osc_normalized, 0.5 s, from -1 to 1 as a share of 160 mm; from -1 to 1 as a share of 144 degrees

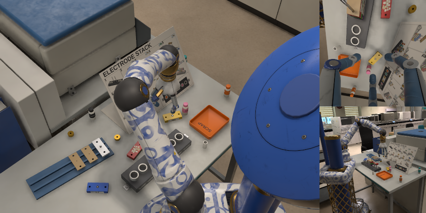R 69 -456 1020, -1 2 -100, 41 -91 -2, 65, tips 0 -40 147, 35 20 147, -35 20 147. Base. Camera 173 466 2111, -5 -64 -77, -100 8 0

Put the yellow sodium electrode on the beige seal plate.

[-0.160, -0.374, -0.473, -0.001, -0.001, -0.068, 0.09, 0.000, 0.000, 0.000, 0.000, 0.000, 0.000, 0.000, 0.000, 0.000, 0.000, 0.000, 0.000]
